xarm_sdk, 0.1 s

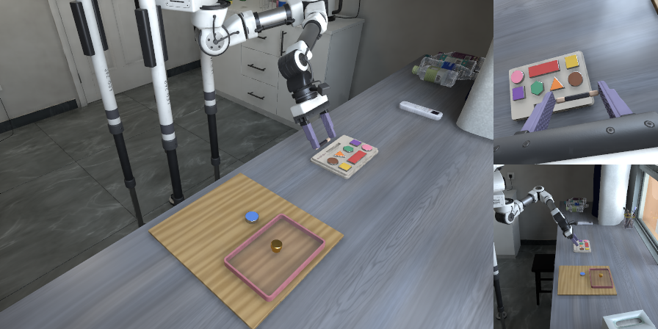R 698 -194 855, 54 -19 -82, -35 -94 -1, 69. Base. Camera 838 -1024 1362, -34 73 -59, 91 42 0
arm.set_servo_cartesian([698.2, -194.5, 855.2, -179.0, -35.0, -21.1])
arm.set_gripper_position(534)
base.move(0.0, 0.0, 0.0)

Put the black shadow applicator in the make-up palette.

arm.set_servo_cartesian([710.4, -151.5, 842.2, -179.2, -35.1, -20.2])
arm.set_gripper_position(504)
base.move(-0.2, 0.2, 0.0)
